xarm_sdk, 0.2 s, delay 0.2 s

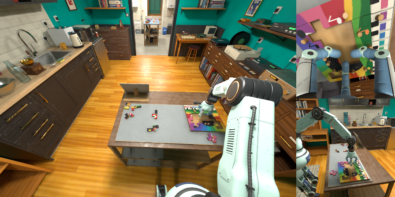R 551 -227 873, 1 -2 -100, 68 -73 3, 25, tips 0 -21 133, 18 10 132, -18 10 133. Base. Camera 50 213 1563, 70 2 -72, 3 -100 0
arm.set_servo_cartesian([551.3, -226.7, 873.2, 178.6, 0.4, 42.9])
arm.set_gripper_position(150)
arm.move_thumb(0.0, -20.5, 132.8)
arm.move_index(18.2, 10.2, 132.3)
arm.move_middle(-17.6, 10.1, 132.5)
base.move(0.0, 0.0, 0.0)

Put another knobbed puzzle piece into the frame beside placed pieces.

arm.set_servo_cartesian([554.3, -106.6, 876.0, 179.3, 0.4, 31.1])
arm.set_gripper_position(151)
arm.move_index(18.1, 10.0, 132.4)
arm.move_middle(-18.3, 10.6, 132.1)
base.move(0.0, -0.2, 0.0)
